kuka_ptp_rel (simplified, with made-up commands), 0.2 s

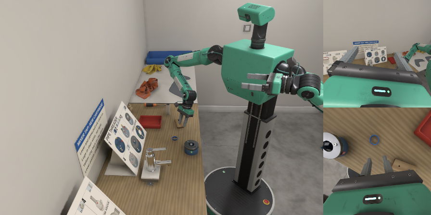R joints 29 70 -76 138 27 -73 74, 343 -293 948, 29 -3 -96, 1 -100 4, 34. L joints 38 71 -6 125 -54 44 -28, 482 242 1491, 42 -91 -7, -91 -41 -7, 110. Torso joints 822. Base. Camera 1274 736 1899, -51 -69 -51, -79 61 -4

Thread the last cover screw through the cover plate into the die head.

R: PTP_REL {A1 0.60, A2 4.72, A3 -3.00, A4 0.81, A5 -1.10, A6 2.32, A7 -18.10}
L: PTP_REL {A1 0.00, A2 -0.04, A3 -0.02, A4 -0.07, A5 0.01, A6 0.04, A7 -0.05}
